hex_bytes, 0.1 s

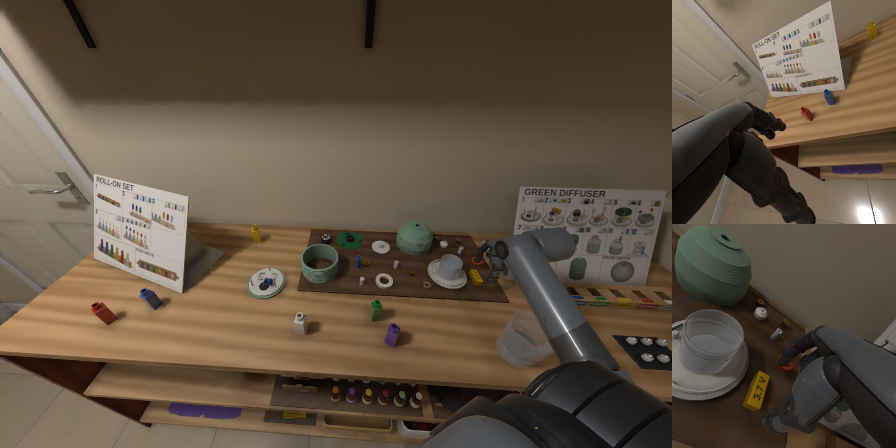R 464 544 474, 1 100 -1, 16 1 99, 40, tips 17 8 124, 27 85 125, 6 43 75, -13 40 67. L -548 320 72, -1 100 -1, 43 -1 -90, 96, tips 17 13 122, 29 -106 123, 6 -107 125, -18 -107 121. Base. Head -25 38. Camera 611, 0 62 79, 100 0 0

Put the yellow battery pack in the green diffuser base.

82380788F802803850955800800800800800800800800800800800800800800800800800800000800800800800800800800800800800800800800800800800800
